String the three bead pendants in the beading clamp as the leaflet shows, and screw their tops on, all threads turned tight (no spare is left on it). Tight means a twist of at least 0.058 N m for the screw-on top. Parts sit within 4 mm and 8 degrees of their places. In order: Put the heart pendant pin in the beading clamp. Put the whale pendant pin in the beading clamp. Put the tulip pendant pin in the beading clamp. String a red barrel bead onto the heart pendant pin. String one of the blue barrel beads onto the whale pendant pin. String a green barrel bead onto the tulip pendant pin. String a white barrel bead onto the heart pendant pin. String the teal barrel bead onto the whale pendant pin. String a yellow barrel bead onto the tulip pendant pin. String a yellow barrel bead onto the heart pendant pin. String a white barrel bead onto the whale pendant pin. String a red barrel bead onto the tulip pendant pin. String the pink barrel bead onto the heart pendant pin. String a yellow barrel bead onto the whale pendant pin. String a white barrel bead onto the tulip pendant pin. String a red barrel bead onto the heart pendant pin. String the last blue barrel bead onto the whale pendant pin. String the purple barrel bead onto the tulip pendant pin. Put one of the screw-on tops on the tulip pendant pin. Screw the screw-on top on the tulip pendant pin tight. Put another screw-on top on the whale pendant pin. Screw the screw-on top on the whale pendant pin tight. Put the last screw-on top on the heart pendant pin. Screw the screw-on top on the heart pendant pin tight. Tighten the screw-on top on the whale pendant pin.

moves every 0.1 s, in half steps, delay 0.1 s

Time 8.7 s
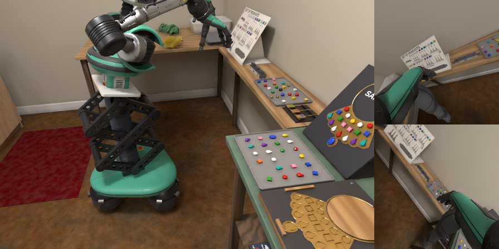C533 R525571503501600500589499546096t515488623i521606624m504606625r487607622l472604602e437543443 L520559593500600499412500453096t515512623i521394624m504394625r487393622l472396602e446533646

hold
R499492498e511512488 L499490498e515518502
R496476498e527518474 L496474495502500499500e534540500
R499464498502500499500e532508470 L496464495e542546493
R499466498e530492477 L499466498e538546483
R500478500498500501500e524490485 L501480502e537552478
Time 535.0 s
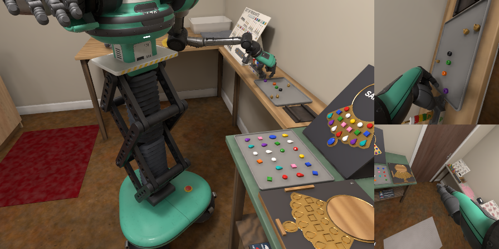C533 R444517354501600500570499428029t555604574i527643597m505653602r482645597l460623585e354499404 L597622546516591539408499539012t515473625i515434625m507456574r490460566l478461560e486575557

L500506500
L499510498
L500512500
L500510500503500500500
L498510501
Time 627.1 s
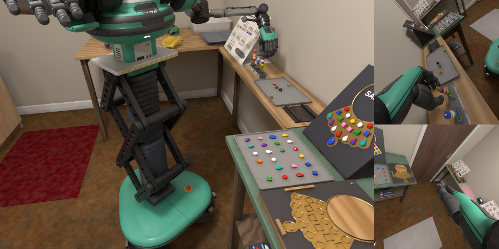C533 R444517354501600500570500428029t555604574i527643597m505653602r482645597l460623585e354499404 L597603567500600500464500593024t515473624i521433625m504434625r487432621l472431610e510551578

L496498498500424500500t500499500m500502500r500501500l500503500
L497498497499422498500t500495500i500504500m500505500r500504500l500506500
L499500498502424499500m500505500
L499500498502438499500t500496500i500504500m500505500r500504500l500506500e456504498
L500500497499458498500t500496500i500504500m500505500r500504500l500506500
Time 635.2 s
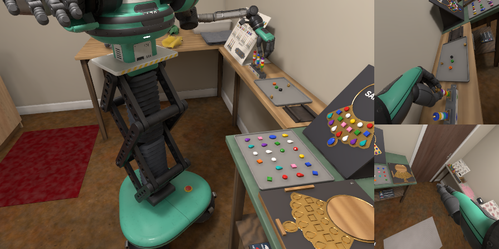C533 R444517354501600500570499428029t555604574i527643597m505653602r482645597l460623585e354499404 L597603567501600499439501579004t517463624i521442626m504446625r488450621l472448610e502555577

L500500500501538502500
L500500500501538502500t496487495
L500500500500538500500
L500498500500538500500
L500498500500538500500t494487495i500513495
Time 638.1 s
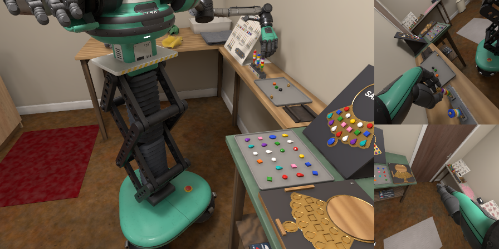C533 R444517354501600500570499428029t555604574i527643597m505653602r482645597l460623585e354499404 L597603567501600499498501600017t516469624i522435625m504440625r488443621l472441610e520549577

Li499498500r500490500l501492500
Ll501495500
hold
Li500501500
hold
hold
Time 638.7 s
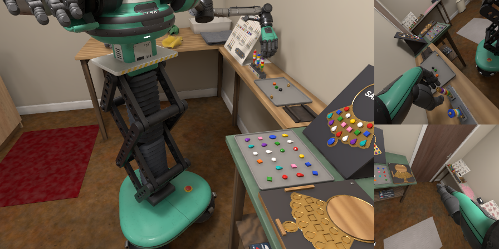C533 R444517354501600500570499428029t555604574i527643597m505653602r482645597l460623585e354499404 L597603567501600499498501600025t515473625i521433625m504433625r487433621l472431610e520549577

hold
L497500500500484500500
L497500500500466500500
L497500500501448502500
L497500500500432500500e436520505
L497500500500424500500
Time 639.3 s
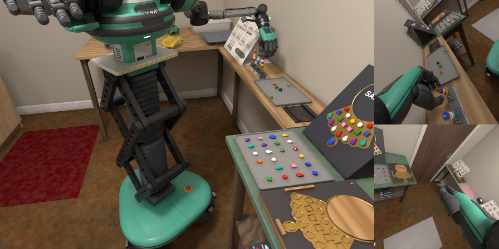C533 R444517354501600500570500428029t555604574i527643597m505653602r482645597l460623585e354499404 L597603567500600499461501592025t515473625i521433625m504433625r487433621l473431610e509553577

L499500498500422500500t500496500i500503500m500502501r500502500l500503500
L500500497500422500500t500494500i500505500m500504501r500504500l500506500
L499500498500426500500t500494500i500505500m500505500
L499498498499442498500t500495500i500506500m500506500r500504500l500506500
L500498500499462498500t500495500i500506500m500506500r500504500l500506500
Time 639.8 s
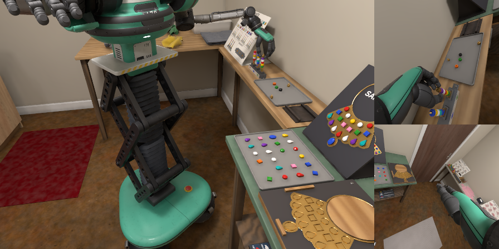C533 R444517354501600500570500428029t555604574i527643597m505653602r482645597l460623585e354499404 L596603567500600499412500548014t515467625i521439626m504438625r488437621l472437610e493557576

L500500500500480500500t500495500i500506500m500505500r500504500l500506500
L500502500501492502500t500499500i500501500m500506500r500504500l500506499
Lm500506499r500504500l500506499
Lm500506500r500504500
Lt501494498i499505498m500501499r500507500
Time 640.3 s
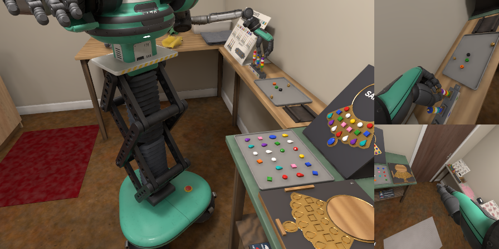C533 R444517354501600500570500428029t555604574i527643597m505653602r482645597l460623585e354499404 L596603567500600500408500539008t515466625i521440626m504446625r487443621l472447609e492558575

Lt501487496i499508498m500500499r500507500
Lt501485495i499510497m500500498
L500500500500508497500m501502499r500502500
L500500500500516497500
L500500500500526500500t502489497
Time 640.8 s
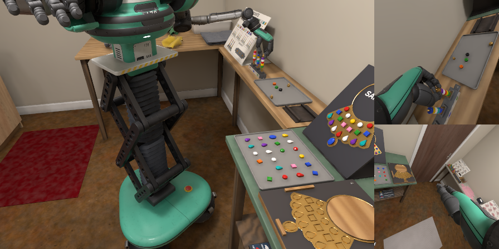C533 R444517354501600500570499428029t555604574i527643597m505653602r482645597l460623585e354499404 L596603567501600500411501545005t514463624i521441626m504446625r487450621l472447609e492558575

L500500500500534500500
L500500500500538500500
L502500499500538500500
L503500500500538500500
L503500500500538500500
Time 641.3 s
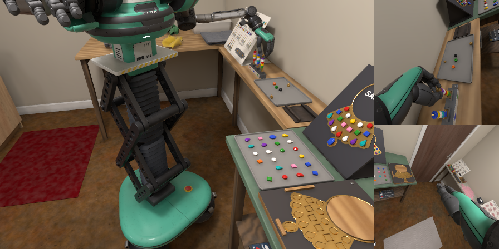C533 R444517354501600500570499428029t555604574i527643597m505653602r482645597l460623585e354499404 L597603567501600500431501572005t517463625i521440626m505447625r487450621l472447609e499556577

L502500499500538500500t498488496i500511496
L500500500501538502500
L500500500501538502500
L500500500500538500500
L500498500500538500500t497489496m500499500
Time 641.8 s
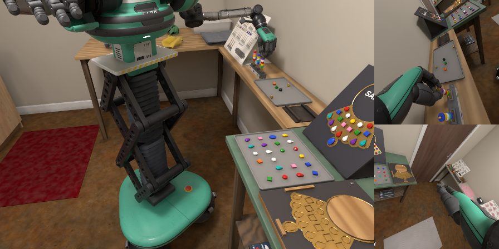C533 R444517354501600500570499428029t555604574i527643597m505653602r482645597l460623585e354499404 L597603567501600500461501592003t517462624i522440626m505448624r487450621l472447609e508553578

L502498499500538500500
L502498499500538500500
L500498500500536500500
L500498500501528502500
L500498500501520502500t499488496i498514495
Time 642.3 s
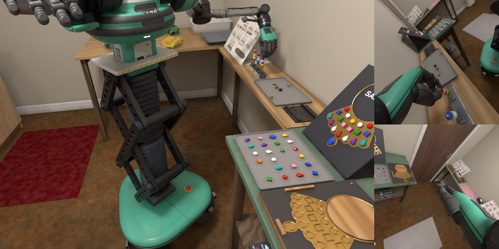C533 R444517354501600500570499428029t555604574i527643597m505653602r482645597l460623585e354499404 L597603567501600499493501600003t515462624i522439626m504448624r487450621l472447609e517549577

L500500500500510500500t499487496i498515495
Lt499490497i498514496m500498501
L500498500
Lt499489496i499515495
Lt500487495i499516494
Lt500485494i499517493
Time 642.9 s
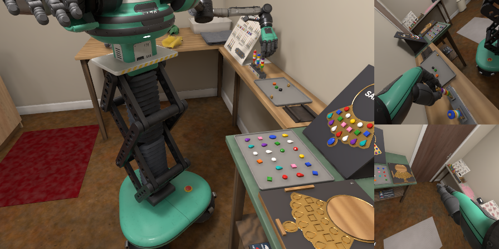C533 R444517354501600500570499428029t555604574i527643597m505653602r482645597l460623585e354499404 L597603567501600499497501600003t515461624i522439627m504448624r487450621l472447609e519549577

Lm500499501
Lt500486495i498515495
Li498515495
hold
Lt500492497i498515495m500498501
Lt500494498i498512496
L500500503500502500500t500498499i499505499m500499500
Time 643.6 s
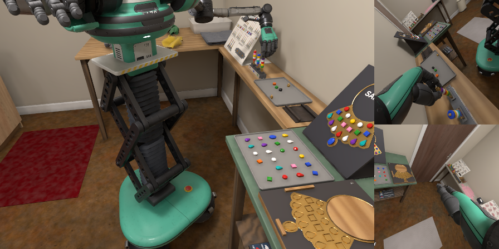C533 R444517354501600500570500428029t555604574i527643597m505653602r482645597l460623585e354499404 L597603567501600499497501600003t515461624i522439627m504448624r487450621l472447609e519549577

L501500504t500499500i500499500
L501498504t500500499i501499500m500498500r500498500l500498500
Lt500501500i500498500m500497501r500497500l500497500e504492505
L501500502t500502499i500498499m500497500r500497500l500497500
Lt500505500i500496499m500493500r500494500l500494500
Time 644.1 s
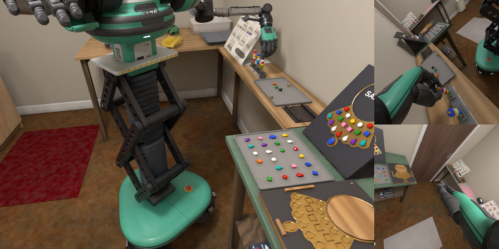C533 R444517354501600500570499428029t555604574i527643597m505653602r482645597l460623585e354499404 L597603567501600499498501600007t515463624i522436627m504446625r487447621l472445609e520548577

Lt500510500i499493498m500487500r500490500l500487500
Lt500509501i499496499m500489501
Li499500500r500491500l500491500
Lr500494500
hold
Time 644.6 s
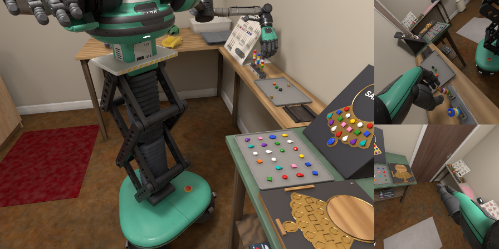C533 R444517354501600500570499428029t555604574i527643597m505653602r482645597l460623585e354499404 L597603567501600499498501600025t515473624i521432626m504434625r487435621l472431609e520548577

hold
hold
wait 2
L499498498498484501500
L497498497498466501500
L496500498501448502500
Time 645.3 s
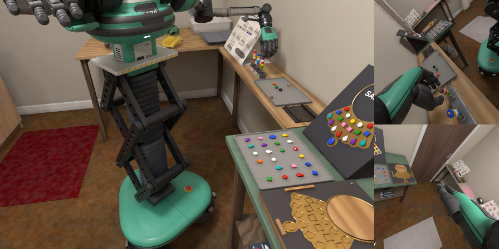C533 R444517354501600500570500428029t555604574i527643597m505653602r482645597l460623585e354499404 L597603567500600499486501599025t515473624i521433626m504433625r487433621l472431609e516550577

L497500500501432502500e433518508
L497500500500424500500
L497500497500422500500t500496500i500505500m500503500r500502500l500503500
L500498497500422500500t500494500i500507500m500505500r500504500l500505500
L500500497500426500500t500494500i500507500m500505500r500504500
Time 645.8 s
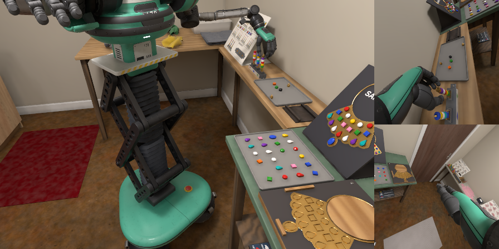C533 R444517354501600500570499428029t555604574i527643597m505653602r482645597l460623585e354499404 L597603567499600500426500567019t515470625i521437626m504436625r487435621l472433609e498555578

L499500498499442498500t500495500i500507499m500505500r500504500l501505500
L499500498499462498500t500495500i500507499m500505500r500504500l501505500
L500500500500480500500t500495500i500507500m500505500r500504500
L500500500501492502500t501500500i500501500m500505500r500504500l500504500
Lm500505500r500504500l500504500
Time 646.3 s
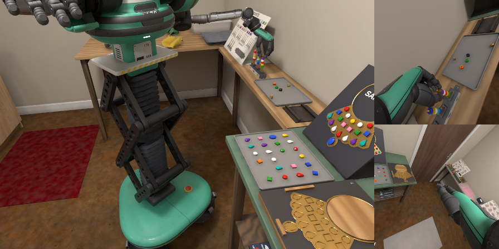C533 R444517354501600500570499428029t555604574i527643597m505653602r482645597l460623585e354499404 L597603567500600499408500539009t514466625i522442627m504443625r487441621l473440609e492557576

L500502500500500500500m500505500r500504500l500504500
Lt501494499i499505499m500500499r500507500l500506500
Lt501487497i499509498m500501499r500507500l500506500
Lt501484495i499510497m500501498
L498500501500508500500
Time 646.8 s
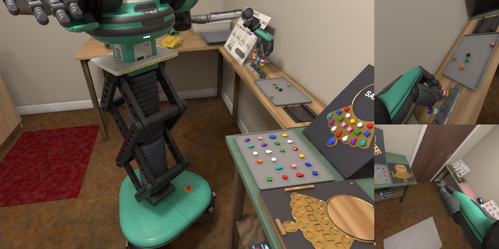C533 R444517354501600500570499428029t555604574i527643597m505653602r482645597l460623585e354499404 L597603567500600499408500539006t514465625i521443627m504446625r487450621l472448609e492557576

L498500501502516499500i499511496m500503498r500502500l500501500
L501500502502526499500t502488496i499512496
L503500500500534500500
L503500500500538500500
L502500499500538500500
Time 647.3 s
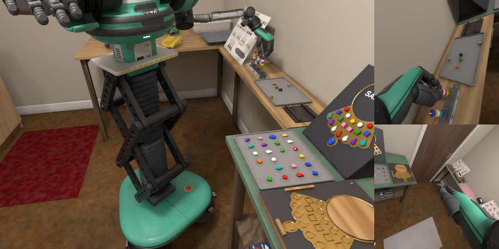C533 R444517354501600500570499428029t555604574i527643597m505653602r482645597l460623585e354499404 L597603567500600500421501561005t515464624i522442627m504447624r487452621l472449609e496555577

L502500499500538500500
L502500499500538500500
L503500500500538500500t498488497m500501500
L503498500500538500500
L500498500500538500500
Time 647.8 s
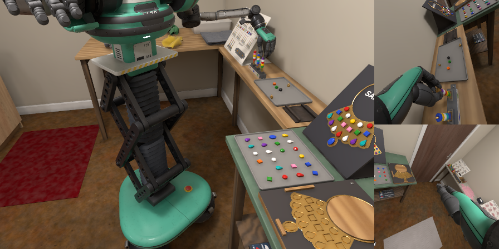C533 R444517354501600500570499428029t555604574i527643597m505653602r482645597l460623585e354499404 L597603567501600499448501585004t517464625i522442627m504447624r487452621l472449609e505553578

L500500500500538500500t496489496
L502500499500538500500
L502500499500536500500
L500500500501536502500t496488496i499514495
L500498500501536502500t496486495i499515495
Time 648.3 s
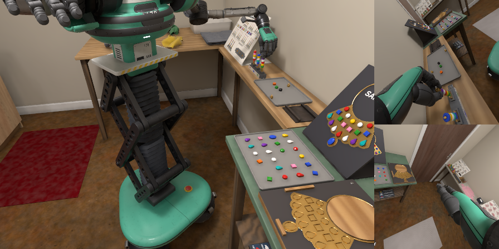C533 R444517354501600500570499428029t555604574i527643597m505653602r482645597l460623585e354499404 L597603566501600499481501598004t515464625i522442627m504448624r487452621l472449609e514550578

L500498500500530500500t497488496i498514495e530482501
L500498500500520500500t498489496i498513495
L499500498500510500500
L500500500500504500500t498488496i498514495
L500498500t498486495i498515494
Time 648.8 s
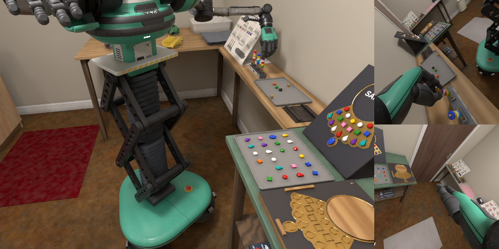C533 R444517354501600500570499428029t555604574i527643597m505653602r482645597l460623585e354499404 L597603566501600499497501600003t515463624i522442627m504448624r487452621l472449609e519548578

Lt499484494i498516494m501501500
hold
Lt498484494
Li498515494
hold
L500500500
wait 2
L500498503t500488496i498513496
L498498504500502500500t501496499i499505499m500501500
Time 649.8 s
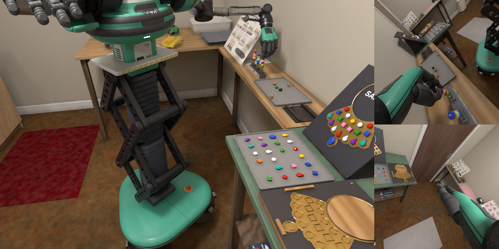C533 R444517354501600500570499428029t555604574i527643597m505653602r482645597l460623585e354499404 L597603566501600499497501600003t512462624i522442627m504448625r487452621l472449609e519547577

Lt502501500i500499500m500499500
L498498501500500500500t502502500m500498500r500498500l500498500
Lt501502500i500499499m500497500r500497500l500497500
L500500500t500502500i500499499m500497500r500496500l500496500
Lt500505500i500495499m500493500r500494500l499494500
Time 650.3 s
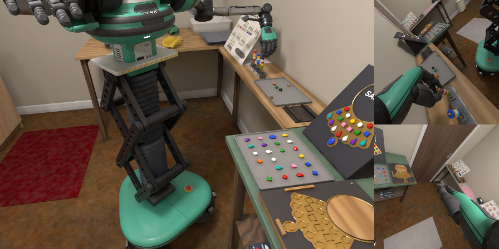C533 R444517354501600500570499428029t555604574i527643597m505653602r482645597l460623585e354499404 L597603567501600499498501600008t514465624i522439627m504446625r487450621l472447609e519547578

Lt501509500i499491499m500488501r500483501l500489500
Lt501507500i499494499r500486500l500489500
Lr500489500l500491500
Li500501500l500493500
Li500501500r500499500l500496500
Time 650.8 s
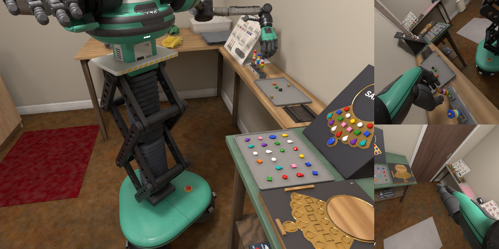C533 R444517354501600500570499428029t555604574i527643597m505653602r482645597l460623585e354499404 L597603567501600499498501600025t515473624i521432625m504434626r487433622l472434609e519547578

hold
hold
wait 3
L500500500500486500500
L500500500500468500500
L497500500500446500500
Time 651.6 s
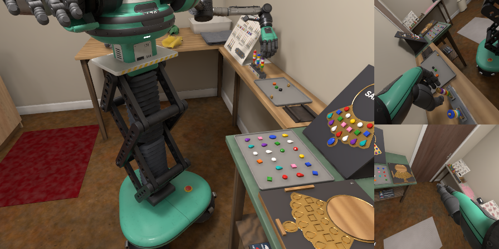C533 R444517354501600500570500428029t555604574i527643597m505653602r482645597l460623585e354499404 L597603567501600499490501599026t515474624i521433625m504433626r487433622l472431609e516549578

L497500500500430500500
L497500500500424500500e429520504
L499500498500424500500t500497500i500503500m500503500r500503500l500503500
L500500500500424500500t500495500i500505500m500506500r500505500l500505500
L500500500500426500500r500505500
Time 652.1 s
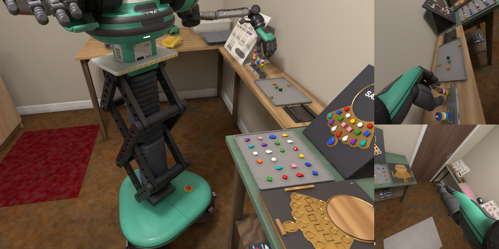C533 R444517354501600500570499428029t555604574i527643597m505653602r482645597l460623585e354499404 L597603567500600500431500572023t515472624i521434625m504435626r487434622l472432609e498554578

L499500498499442498500t500496500i500505500m500506500r500505500l500505500
L500500497499462498500t500496500i500505500m500506500r500505500l500505500
L502500499500480500500t500496500i500505500m500506500r500505500l500505500
L500500500500492500500t500496500i500506500m500506500r500505500l501505500
Lt500501500i500501500m500506500r500505500l501505500
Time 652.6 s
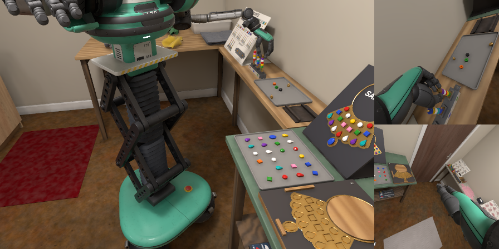C533 R444517354501600500570499428029t555604574i527643597m505653602r482645597l460623585e354499404 L597603567500600499408501540009t515467625i522441626m504444626r487442622l472440609e492556577

Lt501494498i499504498m500501499r500506500l500506500
Lt502487496i499506497m500501498
Lt502481494i499509497m500501498
Lt502484495i499510497
Li499513496m500502499r500501500l500501500
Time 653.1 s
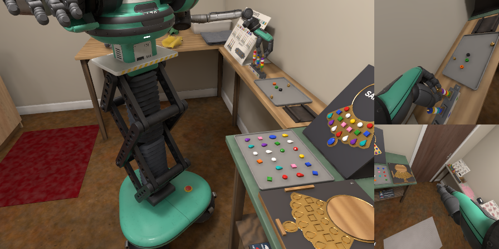C533 R444517354501600500570499428029t555604574i527643597m505653602r482645597l460623585e354499404 L597603567501600499408501540004t514463624i521440626m504448624r487449622l472447609e491556577

Li499515495r500502500l500502500
Lm500502500
L500500500501506502500m500502500
L501500502501514502500
L501500502500526500500
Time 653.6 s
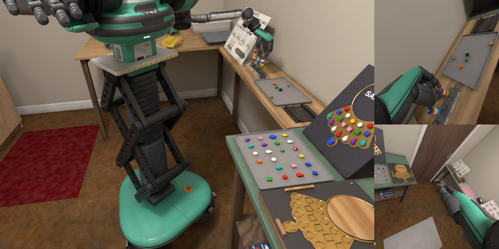C533 R444517354501600500570499428029t555604574i527643597m505653602r482645597l460623585e354499404 L597603567500600500410500544002t514463624i521440626m504451624r487451622l472449609e492555577

L503500500500534500500
L503500500500538500500
L503500500500538500500
L503500500500538500500
L503500500500538500500
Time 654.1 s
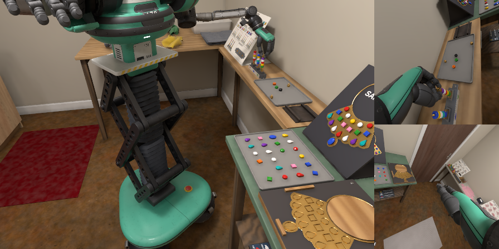C533 R444517354501600500570499428029t555604574i527643597m505653602r482645597l460623585e354499404 L597603567501600500431501572002t516463624i521440626m504451623r487451622l472449609e500554578

L502500499500538500500
L502500499501538502500
L502500499501538502500
L502500499500538500500
L502500499500538500500
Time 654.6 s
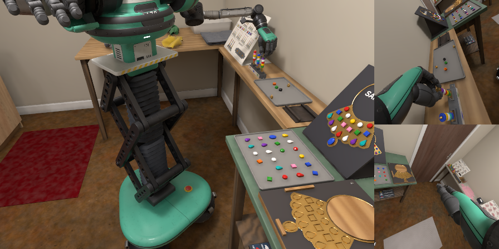C533 R444517354501600500570499428029t555604574i527643597m505653602r482645597l460623585e354499404 L598603567501600500460501592002t517463624i521440626m504452623r487451622l472449609e509551578

L502500499498538501500t498487495i499515494
L500500500500538500500e537480500
L499500498500536500500t497490496i499514495m500499500
L500498497501528502500
L502498499501520502500t498489496
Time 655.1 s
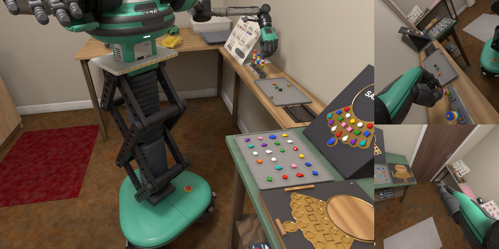C533 R444517354501600500570499428029t555604574i527643597m505653602r482645597l460623585e354499404 L598603566500600499492501600002t516463624i521440626m504452623r487451622l472449609e518547578

L500498500500510500500t498488496i499515495
L500498500t497487496
hold
Li499516494
hold
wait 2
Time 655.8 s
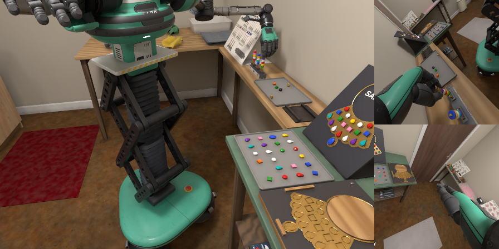C533 R444517354501600500570499428029t555604574i527643597m505653602r482645597l460623585e354499404 L598603566500600499496501600002t516462624i521440626m504452623r487451622l472449609e520547577

hold
L500500500
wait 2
L498500504500502500500t498493497i500509497
L497500505t500499500i500501500m500499500
L498500504t500501500i500499500r500499500l500499500
Lt500502500i499499500m500498500r500498500l500498500
Lt500502499i499499499m500497500r500497500l500497500
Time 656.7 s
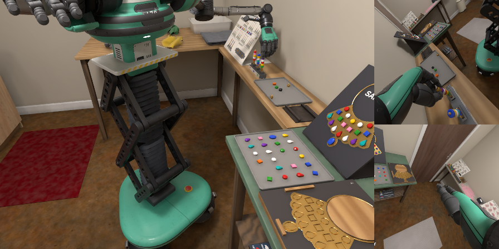C533 R444517354501600500570499428029t555604574i527643597m505653602r482645597l460623585e354499404 L597603567500600499497501600005t516464624i521438627m504451623r487450622l472448609e520547578

Lt500503500i500498500m500496501r500496500l500496500
Lt500508500i500494499m500487501r500493499l500490500
Lt499508501i500494499m500485502r500488500l500486500
Li500497499r500490500
Lr500490501l500493500
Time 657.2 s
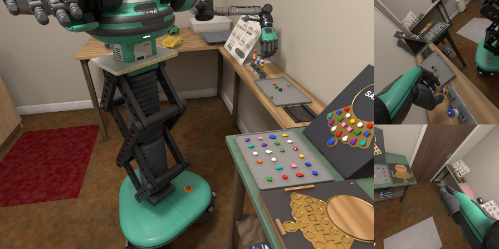C533 R444517354501600500570499428029t555604574i527643597m505653602r482645597l460623585e354499404 L597603567500600499497501600024t516472624i521432625m504436624r487438621l472434609e520547578

Li500501500m500498501
Lr500497500
hold
Lm500499500
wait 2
L500498500499488498500
L499498498499470498500
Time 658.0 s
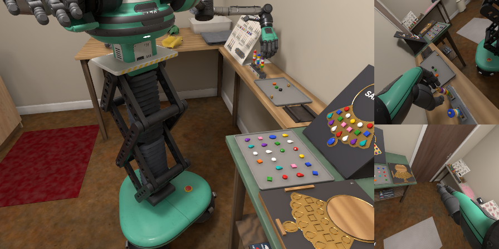C533 R444517354501600500570500428029t555604574i527643597m505653602r482645597l460623585e354499404 L597603567500600499496501600026t515473625i521433625m504433625r487433622l472431609e519547578

L496498498500450500500
L497500500500434500500
L497500500500424500500e425520505
L497500500500422500500t500497500i500503500m500502500r500502500l501502500
L497500500500424500500t500494500i500505500m500505500r500505500l501505500
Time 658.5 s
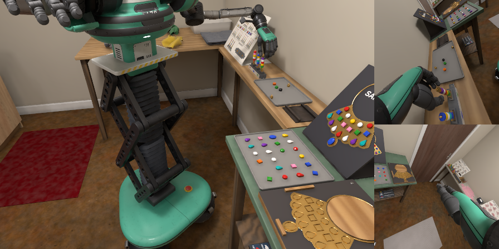C533 R444517354501600500570500428029t555604574i527643597m505653602r482645597l460623585e354499404 L597603567500600500444501583026t515473625i521433625m504433625r487433622l472431609e502553579

L499498498499426498500i500506500e440530483
L500498497499440498500t500495500i500506500m500505500r500505500l500505500e458532479
L500500497500458500500t500495500i500506500m500505500r500505500l500504500
L502500499500478500500t500495500i500506500m500505500r500505500l500504500
L500502500500492500500t500500499i500501500m500505500r500505500l500504500
